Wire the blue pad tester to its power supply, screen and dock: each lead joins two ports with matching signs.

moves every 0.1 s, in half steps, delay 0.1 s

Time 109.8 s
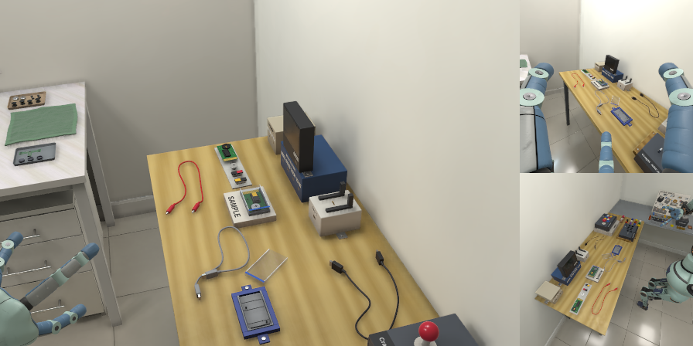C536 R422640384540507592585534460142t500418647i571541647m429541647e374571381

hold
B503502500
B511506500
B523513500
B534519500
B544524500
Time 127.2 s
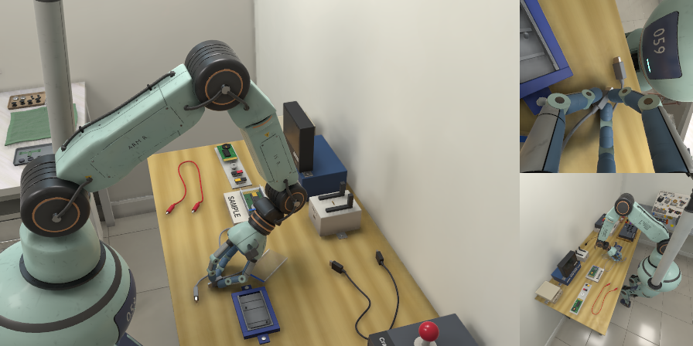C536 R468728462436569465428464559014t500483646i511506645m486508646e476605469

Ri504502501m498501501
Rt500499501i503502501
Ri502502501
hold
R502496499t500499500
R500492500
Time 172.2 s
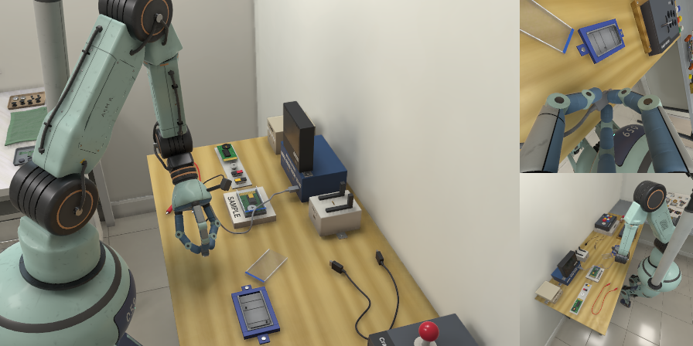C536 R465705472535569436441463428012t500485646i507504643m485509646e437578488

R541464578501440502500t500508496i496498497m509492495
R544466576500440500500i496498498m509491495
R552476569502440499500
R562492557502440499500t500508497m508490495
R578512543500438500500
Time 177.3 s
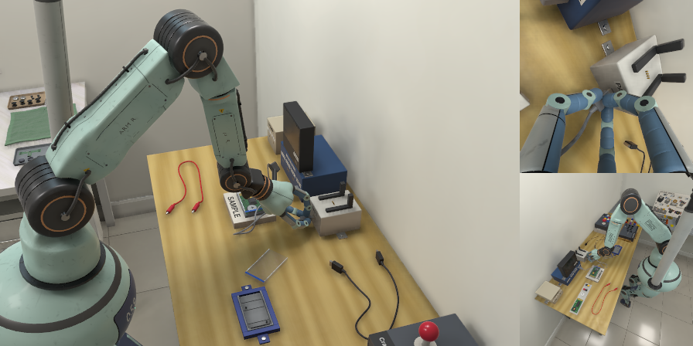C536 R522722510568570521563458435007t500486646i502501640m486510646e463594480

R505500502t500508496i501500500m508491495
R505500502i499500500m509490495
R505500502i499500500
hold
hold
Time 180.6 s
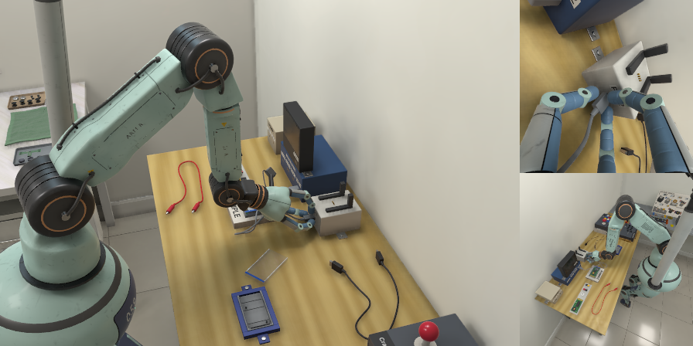C536 R524723511580555524555451433020t500479646i510506642m481512646e467602484

R497498499i512507505
R493494499i512507505
R480480496i512507505
R470466492i510506504
R467462491i503502501
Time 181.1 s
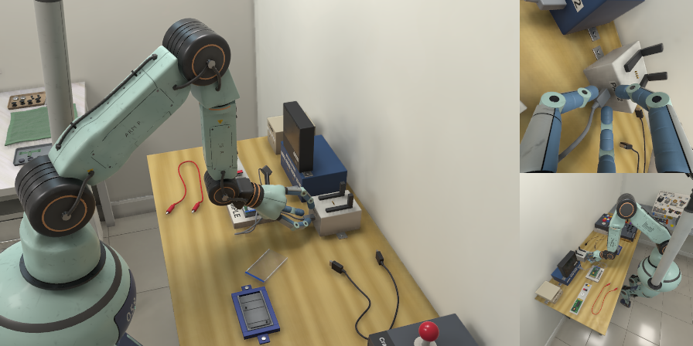C536 R519719510580555525555451433030t500479646i522513648m481512646e465598483

R472466493t500499500i497499499
R485480496i496498498
Ri497498499
hold
hold
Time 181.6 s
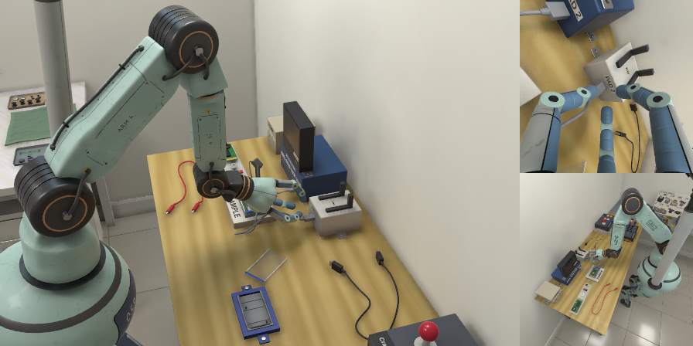C536 R516714509580555524555451433028t500478646i520511647m481512646e461593482

R485482500497496504500t500504500i496498500m503497500
R469466505496490511500t500503499i496498498m503497498
R457462516489478523500t500503500i496498500m503498500
R450468525482464533500t500503499i495497498m504498498
R448474531478458537500t500501501i499499501m501500501
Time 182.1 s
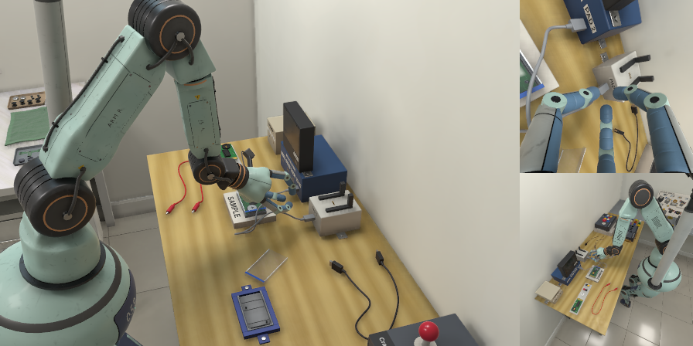C536 R507707512566568531571455446020t500482646i515509646m485509646e451580474

R448482531475454536500t500503499i496498498m504498499
R451486532473454532500t500499501i502501501m498501501
R456488529474454530500m499500501
R465490525480462523500t500499501
R478494515483474517500
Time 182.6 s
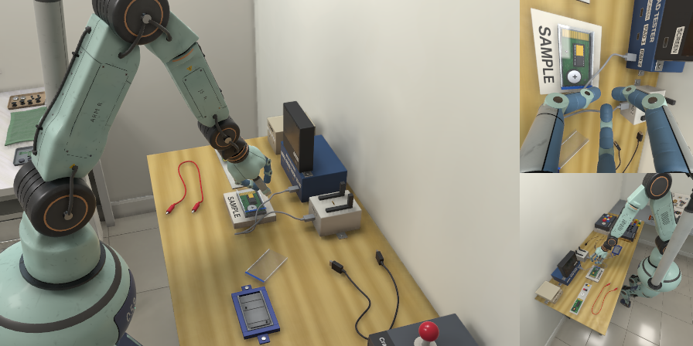C536 R494704519532589532595470489019t500482647i515509646m485509646e442573468

R481496516489478514500
R480496518491478513500
R476496520488474517500
R471498522482464522500
R464500528476456524500
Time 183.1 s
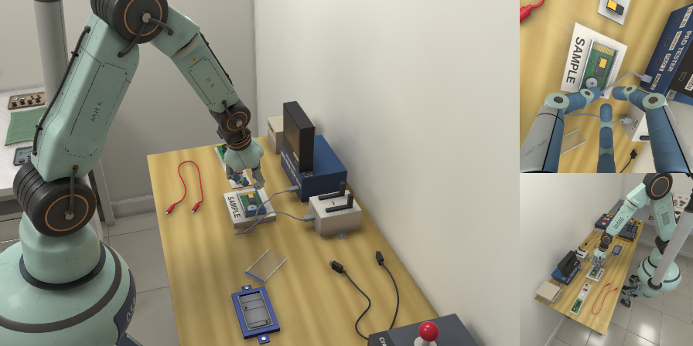C536 R487703524511596525598485516019t500482647i516509646m485509647e443574471

R463500529472452526500
R463502529472452526500
R462506527471452527500
R462510527470452525500
R464512528469454523500
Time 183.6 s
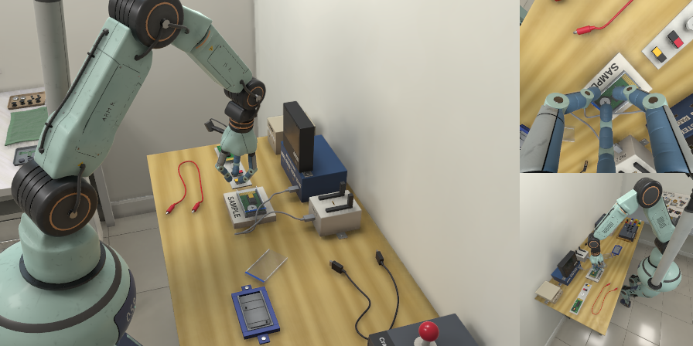C536 R476705530482598496580517557020t500482647i516509646m485508647e447582484

R464514528467456524500
R464518526465456525500
R464522526463458524500
R462526527462458522500
R462532527461460520500
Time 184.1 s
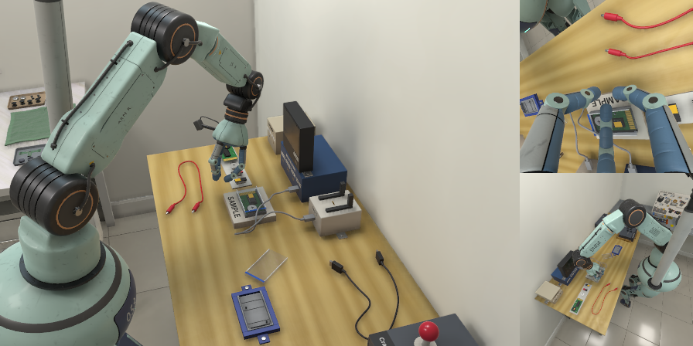C536 R466709536472585455545553572020t500482647i516509646m485508647e449602506

R461540525458462519500
R464546523460466519500
R473546517467476513500
R481534511477486508500
R491518504491494504500
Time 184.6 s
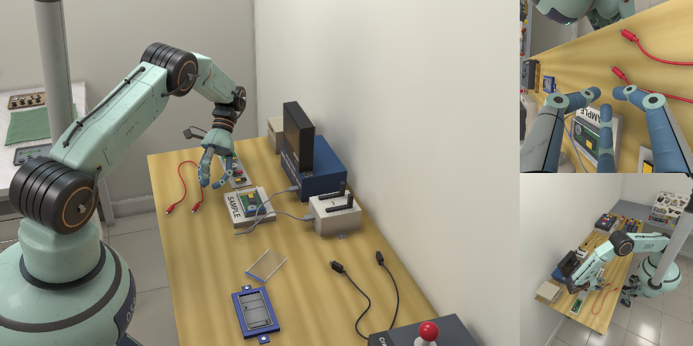C536 R458719541477561424518579558020t500482647i516509646m485508647e444629524

hold
hold
R500500500500500500500
R494504492
R480512476
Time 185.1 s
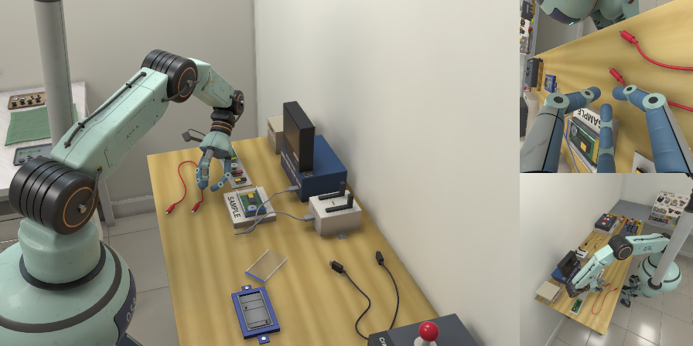C536 R457720540477560424517580558020t500482647i516509646m485508647e444630524

R471516465500502500500
R466520461
R473522471500502500500
R484524485
R496522497
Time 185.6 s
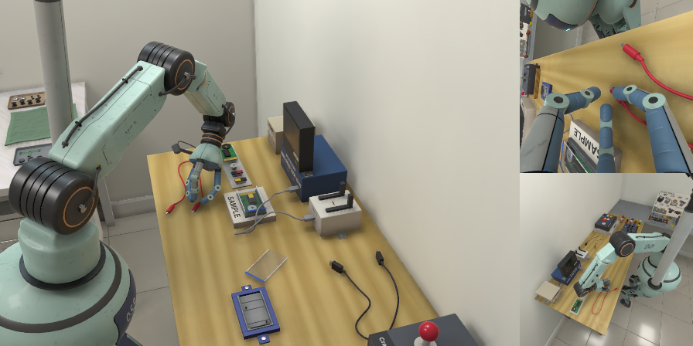C536 R450726532477560424518580558020t500482647i516509646m485508647e443626523

R500520500
R500516500
R500510500
R500508500m500501500
Ri500502501
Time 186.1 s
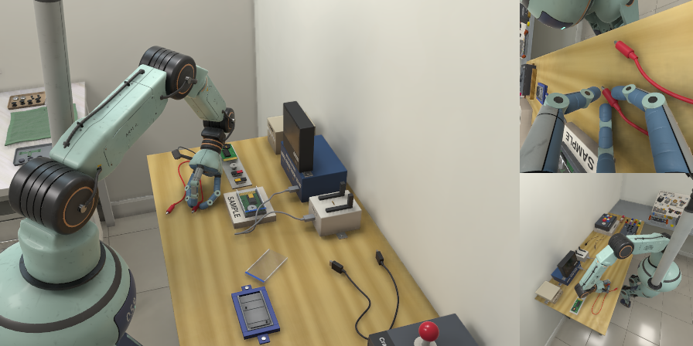C536 R450729533477560424518580558018t500482647i516507646m485507646e444628524

hold
Rt500505500i497501501m504501501
Ri496501501
Rt500505500i496500501m504500501
Rt500504500i495500501m505500501
Rt500502499i497501499m503501499
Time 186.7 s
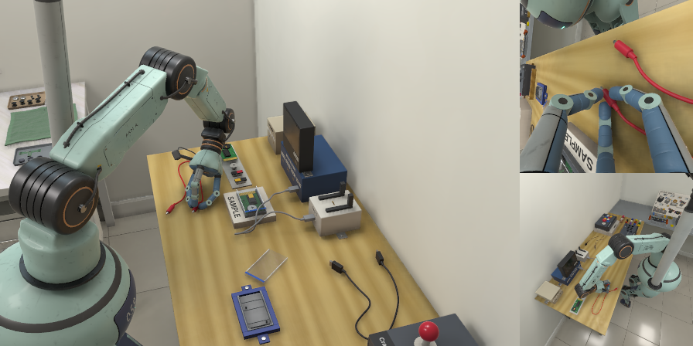C536 R450729533477560424518580558010t500488647i513505647m487505647e444628524

Rt500503498i495500497m506499497
Rt500501500i496501499m504501499
hold
R500500500i495501500m504501500
Ri494502500m505502500
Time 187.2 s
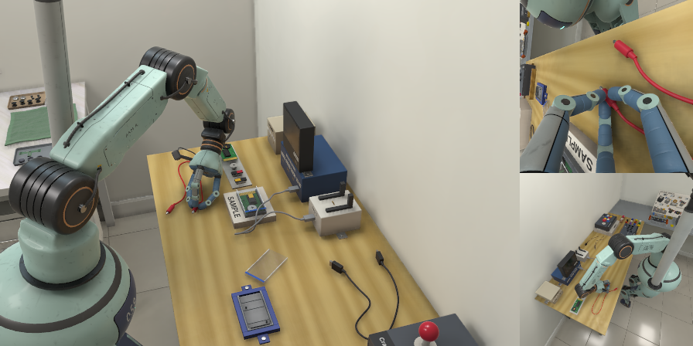C536 R450729533477560424518580558007t500490647i512504647m488504647e444628524

R502500499m506502499
R502498499i493502499
R500498500m507502498
R500494500i492501498
R500490500i491501497m507501497
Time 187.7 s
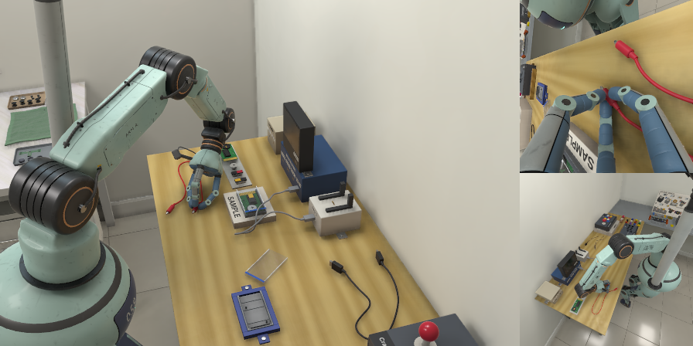C536 R450729533476560424518580558008t500490647i512506649m489506648e444628524

R500480500m508500497
R500474500i491500496m509499496
R500480500i490499496m509498496
Ri490499495m510497495
R500498500i490498495
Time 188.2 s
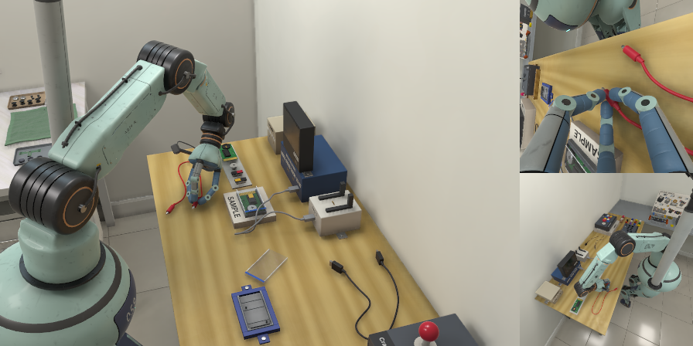C536 R450724532477560424518580558008t500490647i511507648m488507648e443624523

Rm511497495
Ri489498495m511497495
Rm512497494
R500498500i489498494
R498486505i488498494m513496494
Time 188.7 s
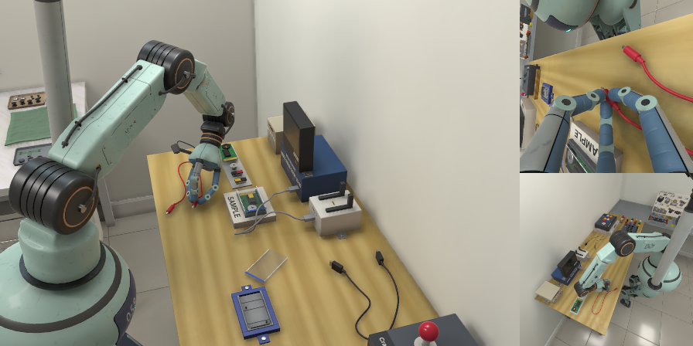C536 R450724532477560424518580558007t500490647i511505648m489506648e443624523

R498468514m513496494
R498448525500496500500m514497493
R496438535500492500500i487499494m514497493
R496446548500478500500
R499460560499462498500m515497493
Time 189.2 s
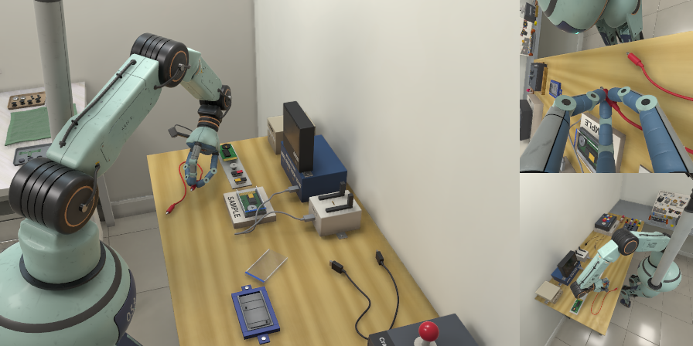C536 R450711540483561423513579559007t500490647i511505647m489505647e439620524

R499472564497452499500
R501478564497450499500i486499493m516497492
R501480564499452498500
R501478564499452498500
R502478561499452498500i485499493m517497491
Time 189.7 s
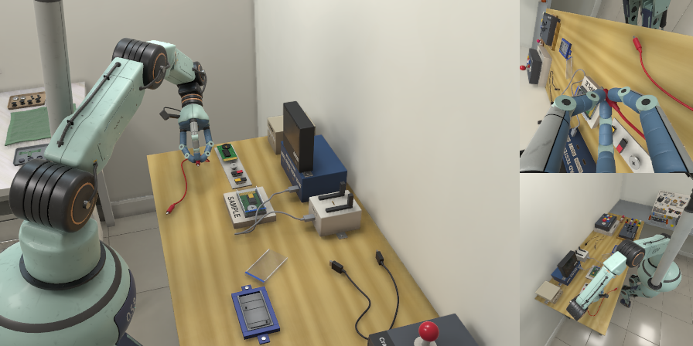C536 R451704558519560422488580558007t500490647i510505647m489505647e425626531

R504480560499450498500
R514486558499450498500
R525492553499452498500i484499493m518497491
R535498547499452498500
R542500547499452498500
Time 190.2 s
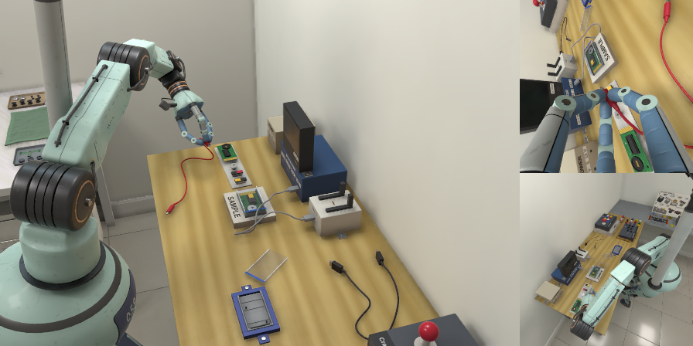C536 R457701574552558438464581546006t500490647i511505647m489505647e417628534

R543500546499450498500i483499493m519496491
R543500546500450500500
R543500546500450500500i482498492m519496490
R544502543501452497500
R547510540501452497500m520496490
